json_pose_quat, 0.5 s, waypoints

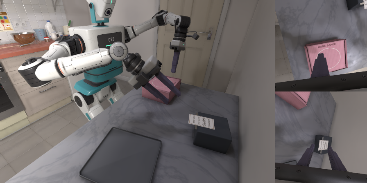R 649 -187 958, 66 37 -66, 65 15 74, 50. L 530 114 943, 1 -21 -98, 6 -98 21, 0. Base. Camera 811 -626 1242, -52 70 -50, 81 59 -1
{"right": {"position": [0.649, -0.187, 0.958], "rotation": [0.177, 0.532, 0.739, 0.375], "gripper": 0.050}, "left": {"position": [0.530, 0.114, 0.943], "rotation": [0.106, 0.994, 0.031, 0.002], "gripper": 0.000}, "base": [0.000, 0.000, 0.000]}

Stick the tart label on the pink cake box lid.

{"right": {"position": [0.673, -0.183, 0.928], "rotation": [0.221, 0.504, 0.718, 0.426], "gripper": 0.033}, "left": {"position": [0.530, 0.113, 0.943]}, "base": [0.000, 0.000, -0.001]}
